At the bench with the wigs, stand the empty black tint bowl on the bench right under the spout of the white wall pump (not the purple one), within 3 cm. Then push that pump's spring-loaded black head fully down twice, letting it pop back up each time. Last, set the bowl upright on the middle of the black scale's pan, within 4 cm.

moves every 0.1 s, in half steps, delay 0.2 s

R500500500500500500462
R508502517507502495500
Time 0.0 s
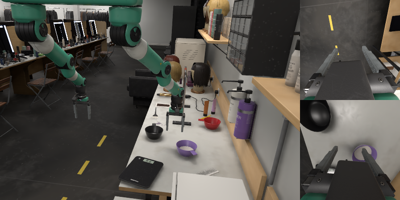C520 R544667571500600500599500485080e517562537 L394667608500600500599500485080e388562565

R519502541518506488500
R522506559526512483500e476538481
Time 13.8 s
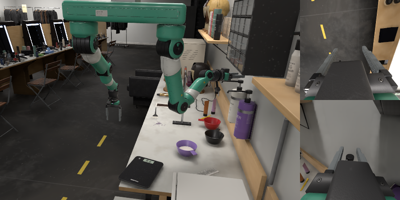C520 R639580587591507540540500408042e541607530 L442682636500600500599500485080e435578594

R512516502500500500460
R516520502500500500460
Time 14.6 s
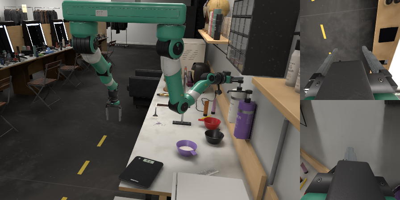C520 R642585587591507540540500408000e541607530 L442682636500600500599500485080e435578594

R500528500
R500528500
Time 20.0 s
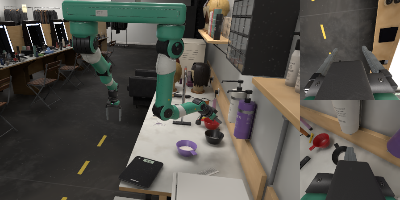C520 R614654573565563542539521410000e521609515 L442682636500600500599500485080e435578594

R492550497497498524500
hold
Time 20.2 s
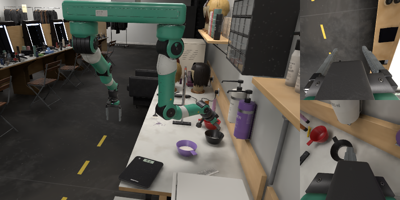C520 R613662573556571543537525410000e524609517 L442682636500600500599500485080e435578594

hold
R500502500500500502500
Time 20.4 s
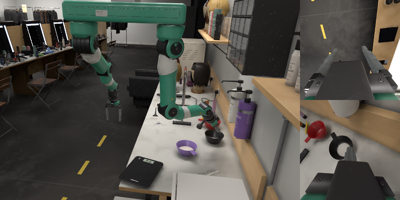C520 R612666572551575543536527411000e527609519 L442682636500600500599500485080e435578594

hold
R500500500
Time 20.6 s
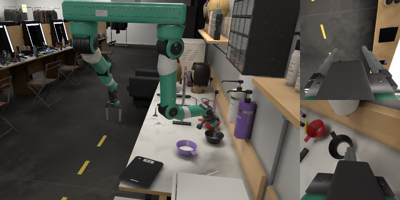C520 R612667572550576542536527410000e528609519 L442682636500600500599500485080e435578594

hold
hold
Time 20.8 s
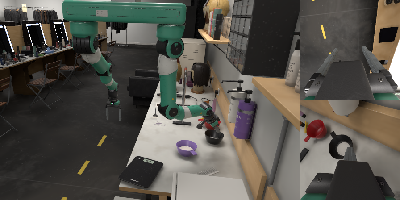C520 R612667572550576542536527410000e528609519 L442682636500600500599500485080e435578594

hold
R500502498
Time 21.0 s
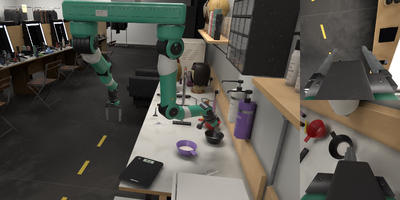C520 R612667572550576543536527410000e528609519 L442682636500600500599500485080e435578594

hold
hold
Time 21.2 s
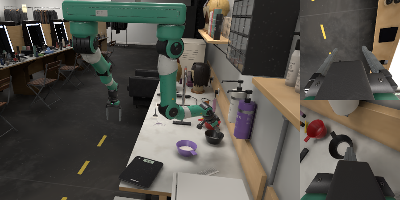C520 R612667572550576542536527410000e528609519 L442682636500600500599500485080e435578594

hold
R505512505500500500540
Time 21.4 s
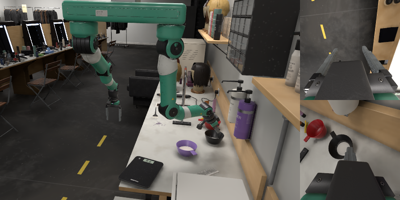C520 R612667572550576542536527410000e528609519 L442682636500600500599500485080e435578594

R511526510500500500540
R516538514500500500540
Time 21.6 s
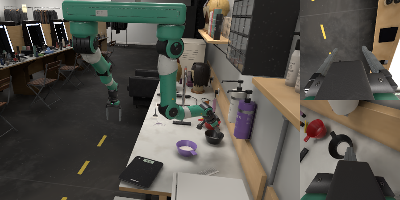C520 R612667572550576542536527410000e528609519 L442682636500600500599500485080e435578594

R518544515500500500527
R522556517
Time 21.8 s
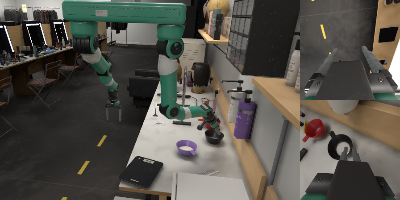C520 R613669573550576542536527410015e529609520 L442682636500600500599500485080e435578594

R527566522
R525566522
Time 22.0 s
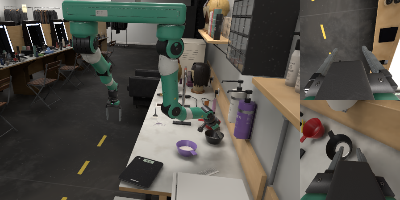C520 R615673574549576543535527411042e531609521 L442682636500600500599500485080e435578594

R522558519
R516546514
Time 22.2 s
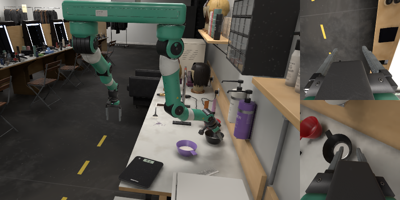C520 R617679576550576543536527411042e535608523 L442682636500600500599500485080e435578594

R513536510
R509522505
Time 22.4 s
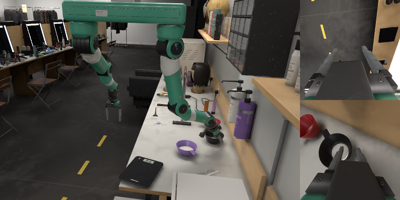C520 R619684578550576543536527411042e540607526 L442682636500600500599500485080e435578594

R504512503
hold
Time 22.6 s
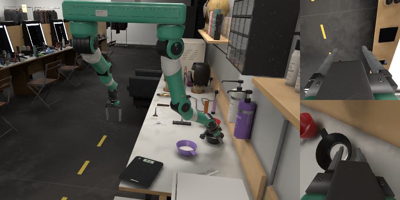C520 R620687579550576543536527411042e544606528 L442682636500600500599500485080e435578594

hold
hold
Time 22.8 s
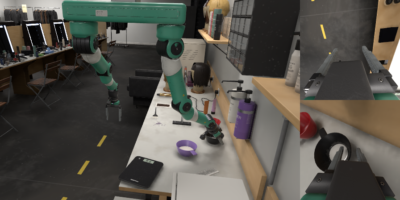C520 R620687579550576543536527411042e545606528 L442682636500600500599500485080e435578594

R500500500500500500460
R500500500500500500460
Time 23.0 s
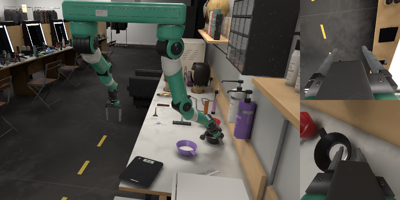C520 R620688579550576542536527410042e545606528 L442682636500600500599500485080e435578594

R500500500500500500460
R500500500500500500464
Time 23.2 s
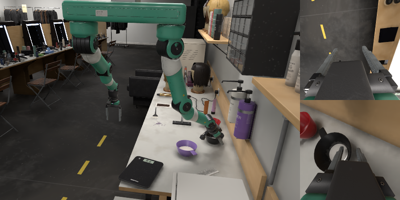C520 R620688579550576542536527410042e545606529 L442682636500600500599500485080e435578594

hold
hold
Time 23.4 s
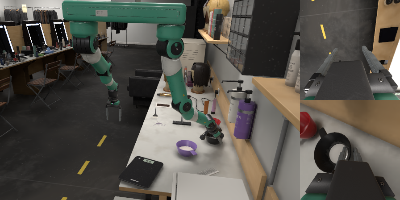C520 R620688579550576542536527410015e545606529 L442682636500600500599500485080e435578594

hold
hold
